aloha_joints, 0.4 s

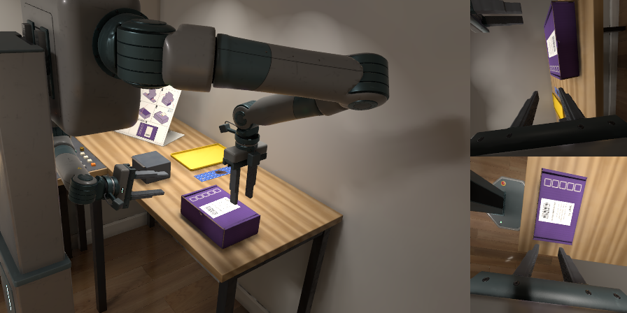R joints 89 35 -126 129 62 -63 10, 427 -168 173, 4 0 -100, 100 2 4, 50. L joints 1 27 -95 116 -80 -96 2, 298 77 134, 98 2 -21, -21 0 -98, 52. Torso joints 927. Base. Camera -283 -891 766, 62 67 -42, 76 -64 10
[0.013, 0.476, -1.663, 2.029, -1.390, -1.669, 0.039, 0.41, 1.554, 0.610, -2.192, 2.246, 1.085, -1.105, 0.175, 0.39, 0.927, 0.000, 0.000, 0.000]

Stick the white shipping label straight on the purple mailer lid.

[0.013, 0.476, -1.663, 2.029, -1.389, -1.670, 0.039, 0.41, 1.568, 0.708, -2.183, 2.261, 1.103, -1.114, 0.080, 0.39, 0.927, 0.000, 0.000, 0.000]
